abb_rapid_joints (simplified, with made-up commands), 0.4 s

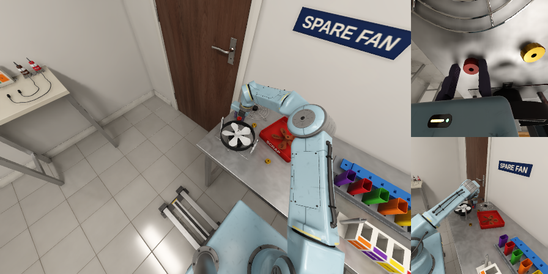R joints -25 68 42 62 -64 76 -139, 550 454 16, -1 1 -100, 6 -100 -1, 37. Torso joints 485. Camera -7 232 660, 42 38 -83, 67 -74 0
MoveAbsJ [-24.9,68.0,41.8,61.6,-63.9,75.8,-139.5], v10, fine, tool0;
g_MoveTo 37.0;
Set_torso [484.7];

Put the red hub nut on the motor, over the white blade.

MoveAbsJ [-25.0,67.9,41.8,61.6,-63.9,75.9,-139.4], v10, fine, tool0;
g_MoveTo 0.0;
